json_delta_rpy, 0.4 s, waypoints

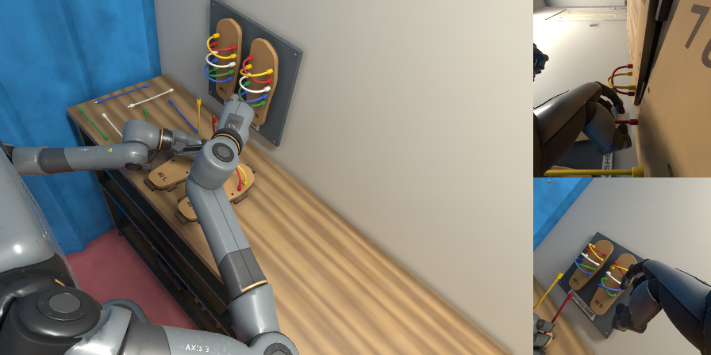R 574 40 262, 56 42 -72, 60 40 70, 15, tips 17 24 108, 26 68 109, 6 44 75, -13 40 67. L 583 154 50, 83 7 -55, -28 91 -30, 9, tips 17 -28 108, 25 -64 109, 6 -44 75, -13 -40 69. Base. Camera 166 -424 779, 51 42 -75, 75 -65 15

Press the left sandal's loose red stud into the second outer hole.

{"right": {"position": {"x": -15.4, "y": 23.3, "z": 18.3}, "rotation": {"roll": 27.6, "pitch": 16.6, "yaw": 0.5}, "thumb": {"thumb_x": 0.1, "thumb_y": -0.2, "thumb_z": 0.0}, "index": {"index_x": 0.1, "index_y": -1.0, "index_z": 0.0}, "middle": {"middle_x": 0.0, "middle_y": -0.1, "middle_z": -0.4}, "ring": {"ring_x": -0.1, "ring_y": 0.2, "ring_z": 0.0}}, "left": {"position": {"x": -35.5, "y": 44.8, "z": 50.8}, "rotation": {"roll": 0.2, "pitch": -0.2, "yaw": 0.2}, "grip": 0.08, "thumb": {"thumb_x": -0.1, "thumb_y": 0.2, "thumb_z": 0.3}, "index": {"index_x": 0.2, "index_y": 0.5, "index_z": -0.4}, "middle": {"middle_x": 0.0, "middle_y": 0.3, "middle_z": -0.2}, "ring": {"ring_x": 0.0, "ring_y": 0.0, "ring_z": -1.5}}, "base": {"forward": 0.0, "left": 0.0, "turn_left": -0.1}}
